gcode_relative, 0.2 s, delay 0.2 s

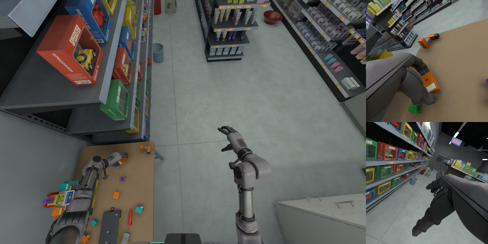R 404 -213 330, 31 29 -90, 93 8 35, 96, tips 15 -12 123, 26 105 124, 5 106 125, -16 106 122, -40 102 103. L 327 460 17, 0 0 -100, -76 64 0, 61, tips 15 -9 124, 24 -85 125, 5 -85 125, -11 -40 67, -27 -37 60. Base. Head 0 66. Camera 219 0 980, 41 0 -91, 0 -100 0

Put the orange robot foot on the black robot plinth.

T2 G91 G1 X-0.6 Y-0.3 Z-0.3 A0.0 B0.0 C0.0 S38.4
T2 M100 (thumb) 0.0 -0.4 0.0
T2 M100 (index) 0.2 -0.1 0.0
T2 M100 (middle) 0.0 3.0 0.0
